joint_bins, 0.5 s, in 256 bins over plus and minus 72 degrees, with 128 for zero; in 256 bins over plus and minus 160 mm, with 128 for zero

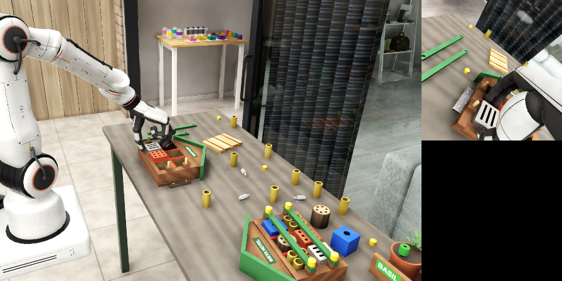R joints -35 -7 132 -52 35 59, 486 228 75, 1 0 -100, 100 2 1, 61, tips 21 25 177, 34 107 178, 9 108 179, -14 58 90, -31 57 81. Torso joints 453. Base. Camera 86 -987 720, 42 79 -44, 89 -45 4

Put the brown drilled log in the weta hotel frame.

128 127 127 130 130 124 113 128 128 128 128 128 128 128 127 127 128 127 131 128 127 130 128 128 128 128
